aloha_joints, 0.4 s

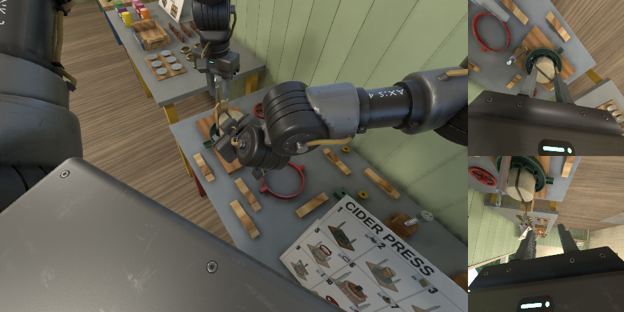R joints 99 -12 -99 112 -52 -45 -53, 414 224 287, 46 66 -59, -89 35 -30, 46. L joints 123 37 -122 105 -73 22 -25, 519 301 313, 0 0 -100, 0 100 0, 34. Torso joints 739. Base. Camera 114 35 683, 50 27 -82, 47 -88 0
[2.149, 0.640, -2.124, 1.836, -1.269, 0.387, -0.442, 0.31, 1.720, -0.214, -1.734, 1.953, -0.909, -0.790, -0.921, 0.42, 0.739, 0.000, 0.000, 0.000]

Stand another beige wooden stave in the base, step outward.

[2.152, 0.645, -2.123, 1.844, -1.269, 0.386, -0.439, 0.31, 1.723, -0.219, -1.732, 1.954, -0.915, -0.791, -0.912, 0.42, 0.739, 0.096, 0.000, 0.000]
